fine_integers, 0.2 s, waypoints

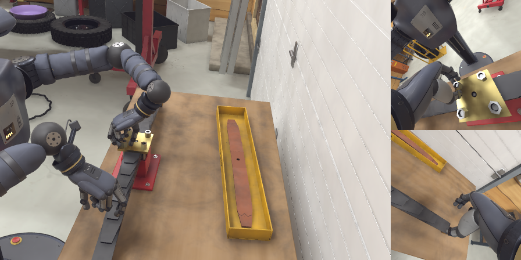R 493 -287 200, 0 0 -100, 100 0 0, 61, tips 15 9 125, 24 85 126, 6 85 126, -10 40 66, -22 39 60. L 455 76 145, 0 0 -100, 98 20 0, 23, tips 12 -27 124, 24 -67 126, 6 -64 125, -10 -42 56, -22 -42 52. Base. Camera 731 -982 892, -4 85 -53, 99 10 8
49260,-28725,20003,22219,22205,-25,6142,1509,856,12451,2395,8502,12557,631,8493,12559,-1013,4025,6571,-2167,3876,5970,45482,7610,14475,-19877,-24312,-3,2300,1206,-2746,12381,2367,-6693,12588,588,-6400,12455,-982,-4219,5634,-2187,-4155,5158,0,0,0

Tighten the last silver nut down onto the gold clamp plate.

49265,-28722,20006,22218,22204,-28,6147,1517,879,12453,2375,8452,12558,627,8474,12557,-1017,4028,6571,-2099,3886,5907,45481,7622,14464,-19877,-24311,-11,3410,1390,-2285,12375,2385,-7150,12509,585,-7318,12452,-982,-4019,6334,-2087,-3955,5758,0,0,1
